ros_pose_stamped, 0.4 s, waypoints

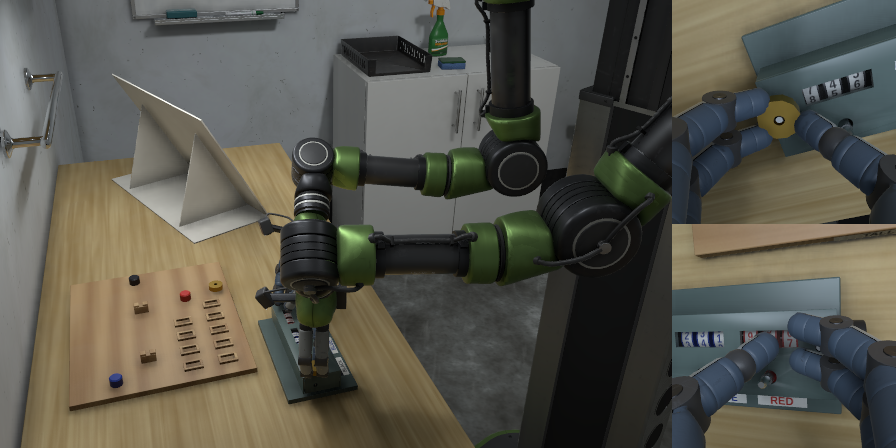R 409 -316 63, 42 6 -91, -32 -92 -21, 5, tips 0 -12 146, 12 11 147, -12 10 146. L 468 -164 58, 0 0 -100, -71 -70 0, 13, tips 0 15 144, 12 -17 146, -12 -14 146. Base. Camera 963 460 710, -57 -67 -47, -77 64 1
right_pose: {position: {x: 0.4091, y: -0.3159, z: 0.0626}, orientation: {x: -0.959, y: 0.182, z: -0.205, w: 0.072}}
right_gripper: {position: 0.0053}
right_thumb: {thumb_x: 0.0000, thumb_y: -0.0119, thumb_z: 0.1455}
right_index: {index_x: 0.0115, index_y: 0.0110, index_z: 0.1467}
right_middle: {middle_x: -0.0115, middle_y: 0.0101, middle_z: 0.1457}
left_pose: {position: {x: 0.4681, y: -0.1643, z: 0.0579}, orientation: {x: -0.923, y: 0.385, z: 0.001, w: 0.000}}
left_gripper: {position: 0.0132}
left_thumb: {thumb_x: 0.0000, thumb_y: 0.0150, thumb_z: 0.1441}
left_index: {index_x: 0.0115, index_y: -0.0169, index_z: 0.1463}
left_middle: {middle_x: -0.0115, middle_y: -0.0137, middle_z: 0.1457}
base: {forward: 0.0000, left: 0.0000, turn_left: 0.000}

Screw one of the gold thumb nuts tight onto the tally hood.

right_pose: {position: {x: 0.4085, y: -0.3166, z: 0.0532}, orientation: {x: -0.959, y: 0.183, z: -0.203, w: 0.072}}
right_gripper: {position: 0.0231}
right_thumb: {thumb_x: 0.0000, thumb_y: -0.0119, thumb_z: 0.1456}
right_index: {index_x: 0.0115, index_y: 0.0108, index_z: 0.1467}
right_middle: {middle_x: -0.0115, middle_y: 0.0452, middle_z: 0.1526}
left_pose: {position: {x: 0.4712, y: -0.1655, z: 0.0585}, orientation: {x: -0.923, y: 0.385, z: 0.001, w: 0.000}}
left_gripper: {position: 0.0155}
left_thumb: {thumb_x: 0.0000, thumb_y: 0.0168, thumb_z: 0.1442}
left_index: {index_x: 0.0115, index_y: -0.0190, index_z: 0.1464}
left_middle: {middle_x: -0.0115, middle_y: -0.0159, middle_z: 0.1458}
base: {forward: 0.0000, left: -0.0001, turn_left: 0.000}
